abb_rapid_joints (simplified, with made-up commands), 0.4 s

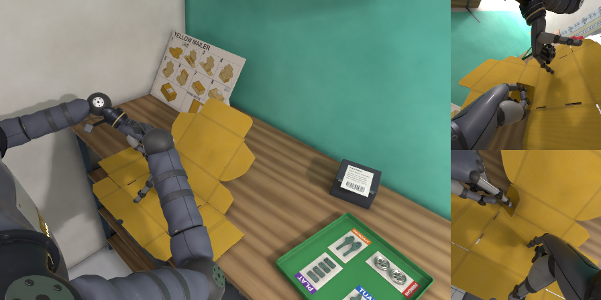R joints 45 -4 -62 95 36 -105 74, 391 138 860, -47 14 -87, 88 8 -47, 69, tips 15 -12 123, 16 101 124, 6 44 75, -10 41 67, -22 39 59. L joints -3 52 3 105 94 -61 -53, 463 306 857, 17 -25 -95, -54 78 -30, 0, tips 33 -78 94, 30 -109 122, 5 -40 64, -10 -38 59, -22 -38 54. Torso joints 677. Base. Camera 133 -424 1501, 53 59 -61, 77 -64 6
T_ROB_R: MoveAbsJ [45.5,-3.8,-62.3,95.2,36.2,-104.8,74.4], v10, fine, tool0;
T_ROB_R: g_MoveTo 69.5;
T_ROB_R: Set_thumb [15.0,-12.2,123.0];
T_ROB_R: Set_index [15.6,100.6,124.4];
T_ROB_R: Set_middle [6.1,43.9,74.6];
T_ROB_R: Set_ring [-9.7,40.5,66.6];
T_ROB_R: Set_little [-21.6,39.3,59.4];
T_ROB_L: MoveAbsJ [-2.6,52.2,2.6,105.2,94.3,-61.2,-52.8], v10, fine, tool0;
T_ROB_L: g_MoveTo 0.0;
T_ROB_L: Set_thumb [32.5,-78.3,94.4];
T_ROB_L: Set_index [29.6,-109.4,121.5];
T_ROB_L: Set_middle [5.0,-39.7,63.7];
T_ROB_L: Set_ring [-9.8,-37.8,59.0];
T_ROB_L: Set_little [-22.3,-37.7,54.1];
Set_torso [677.3];
Set_base [0.0,0.0,0.0];

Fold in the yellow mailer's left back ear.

T_ROB_R: MoveAbsJ [50.4,-5.0,-61.3,83.4,51.9,-105.0,73.3], v150, fine, tool0;
T_ROB_R: g_MoveTo 66.0;
T_ROB_R: Set_thumb [14.9,-12.0,123.1];
T_ROB_R: Set_index [15.8,93.9,126.4];
T_ROB_R: Set_middle [6.1,43.9,74.5];
T_ROB_R: Set_ring [-9.8,40.6,66.5];
T_ROB_R: Set_little [-21.4,39.3,59.3];
T_ROB_L: MoveAbsJ [-10.8,54.1,6.8,112.2,88.0,-52.9,-41.3], v100, fine, tool0;
T_ROB_L: Set_thumb [32.7,-78.1,94.1];
T_ROB_L: Set_index [29.6,-111.3,120.6];
T_ROB_L: Set_middle [5.0,-39.7,63.6];
T_ROB_L: Set_ring [-10.2,-38.1,59.1];
T_ROB_L: Set_little [-22.2,-37.8,54.1];
Set_torso [675.9];
Set_base [-0.2,0.0,0.0];
